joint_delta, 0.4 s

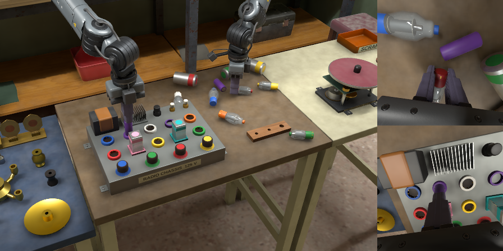R joints -31 15 -14 106 -17 -72 36, 203 -202 122, -1 0 -100, -1 100 0, 0. L joints -19 40 -58 90 -3 -46 125, 68 230 19, 0 0 -100, -84 55 0, 22. Torso joints 725. Base. Camera 1131 -443 880, -70 32 -64, 41 91 2

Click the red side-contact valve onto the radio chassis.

R494497507514494491499500 L501498501495496504501478 B500500500
